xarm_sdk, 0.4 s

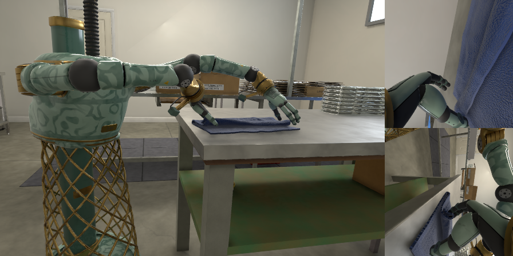R 425 149 835, 44 54 -72, -74 67 5, 72, tips 12 -3 104, 18 82 105, 3 83 105. L 603 359 832, 40 41 -82, -76 65 -5, 70, tips 13 2 105, 18 -81 105, 4 -81 105. Camera 785 -483 969, -54 81 -22, 82 56 4
right.set_servo_cartesian([425.4, 148.6, 835.2, 175.7, 44.0, -134.9])
right.set_gripper_position(763)
right.move_thumb(12.3, -2.6, 104.2)
right.move_index(17.7, 82.0, 104.6)
right.move_middle(3.3, 82.8, 104.7)
left.set_servo_cartesian([602.8, 358.9, 832.1, -176.5, 34.7, -128.7])
left.set_gripper_position(743)
left.move_thumb(12.6, 2.4, 104.5)
left.move_index(17.6, -80.6, 105.4)
left.move_middle(3.5, -80.6, 105.3)

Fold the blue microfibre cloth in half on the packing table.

right.set_servo_cartesian([435.3, 141.2, 848.8, 175.8, 44.0, -134.9])
right.set_gripper_position(766)
right.move_thumb(12.3, -2.9, 104.1)
right.move_index(17.5, 81.7, 104.1)
right.move_middle(3.6, 82.3, 104.6)
left.set_servo_cartesian([611.2, 353.0, 846.8, -176.5, 34.8, -128.8])
left.set_gripper_position(742)
left.move_thumb(12.8, 2.1, 104.7)
left.move_index(17.4, -81.1, 105.6)
left.move_middle(3.3, -81.3, 105.4)
